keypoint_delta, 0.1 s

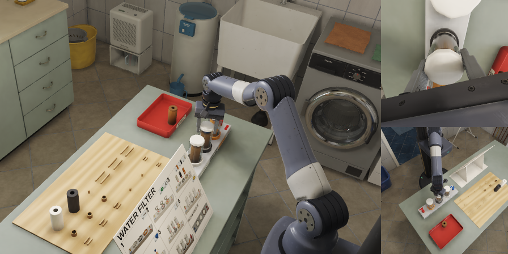R 175 1067 1283, 0 100 0, -100 0 4, 55. Base. Camera 1198, 7 64 77, 99 -10 0

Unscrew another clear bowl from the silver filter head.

R500500500487500519511499481 B500500500
